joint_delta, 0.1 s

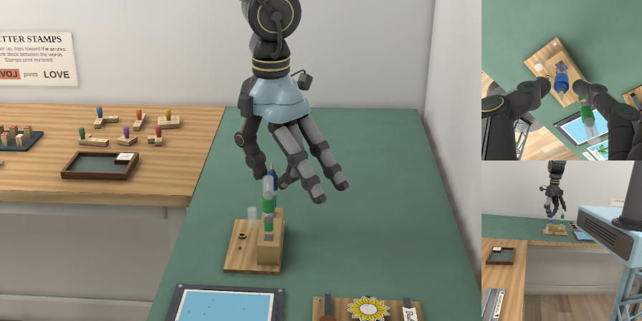R joints -22 39 -12 105 13 37 53, 696 152 129, 0 0 -100, 65 -76 0, 28, tips 0 -27 176, 30 121 160, 0 25 178, -30 124 158. Torso joints 529. Camera 572 -835 630, 7 90 -43, 100 -9 -3

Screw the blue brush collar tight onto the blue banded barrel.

R547494562501434495310501t500501500i500504497m500500500r500500500
